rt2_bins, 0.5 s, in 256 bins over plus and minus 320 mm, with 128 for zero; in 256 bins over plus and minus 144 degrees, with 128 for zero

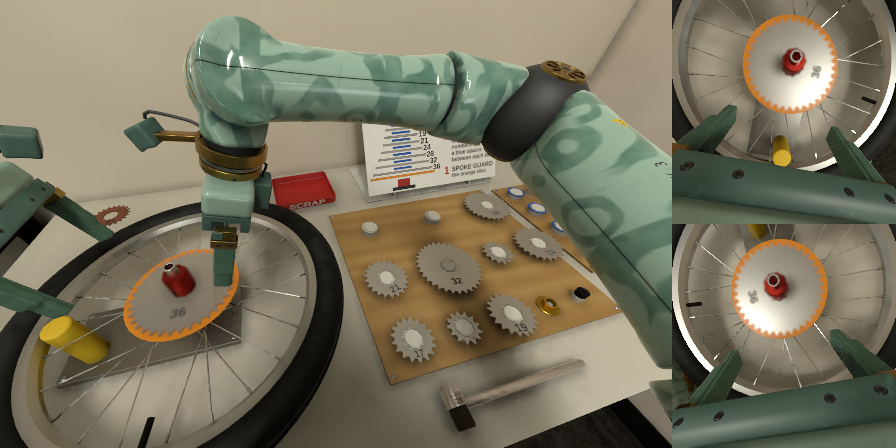R 470 70 186, 0 32 -95, 100 0 0, 107. L 472 246 190, 1 -30 -95, -100 0 -1, 110. Base. Head -14 43. Camera 205 -20 442, 71 -18 -68, -25 -97 0

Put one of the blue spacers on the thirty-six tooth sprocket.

0 126 74 114 125 129 123 32 128 149 130 128 128 128 10 128 128 128 128 128
